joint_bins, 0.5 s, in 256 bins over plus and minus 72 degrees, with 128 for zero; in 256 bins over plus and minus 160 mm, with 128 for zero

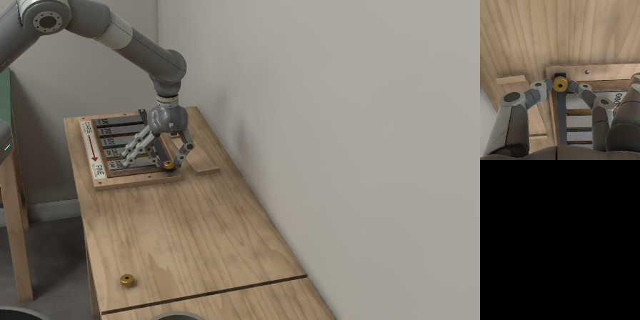R joints 7 43 44 100 -53 61 -161, 564 245 57, 0 0 -100, -95 -31 0, 27, tips 0 -26 176, 30 125 157, 0 24 179, -30 125 157. Torso joints 751. Base. Camera 871 -1307 911, -6 88 -47, 100 9 4

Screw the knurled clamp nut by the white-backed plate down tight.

127 127 127 128 129 128 134 15 128 135 125 128 118 135 128 115 123 128 117 136 128 128 128 128
